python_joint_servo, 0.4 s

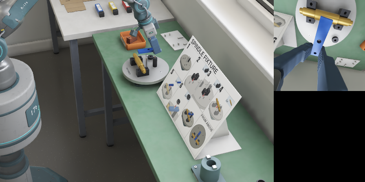R joints -29 42 89 -6 30 14, 637 326 142, 30 11 -95, -34 94 0, 21. Torso joints 178. Base. Camera 756 -1378 1235, -9 78 -62, 99 12 0
arm.servo_j([-0.510, 0.736, 1.560, -0.100, 0.525, 0.239])
arm.gripper.move(0.021)
torso.move(0.178)
base.move(0.000, 0.000, 0.000)

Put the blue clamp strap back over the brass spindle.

arm.servo_j([-0.517, 0.739, 1.584, -0.063, 0.504, 0.147])
arm.gripper.move(0.000)
